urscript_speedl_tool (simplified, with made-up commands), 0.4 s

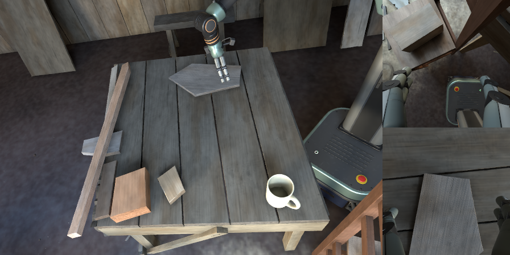R 15 851 927, 25 97 -2, 1 -2 -100, 126, tips 0 -95 132, 12 93 134, -12 93 134. L 546 843 318, -17 97 -18, -71 0 70, 126, tips 0 75 145, 12 -74 147, -12 -74 147. Camera 1599, -13 81 58, 99 16 0

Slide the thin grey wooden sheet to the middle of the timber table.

right: speedl(in_tool([-0.029, -0.002, 0.103, -0.01, -0.02, 0.02]), a=5)
right: rq_move(0)
right: set_thumb([0.000, 0.000, 0.000])
right: set_index([0.000, -0.003, -0.001])
right: set_middle([0.000, -0.003, -0.001])
left: speedl(in_tool([0.000, 0.000, 0.000, 0.00, 0.00, 0.00]), a=5)
left: rq_move(0)
left: set_thumb([0.000, 0.000, 0.000])
left: set_index([0.000, 0.000, 0.000])
left: set_middle([0.000, 0.000, 0.000])
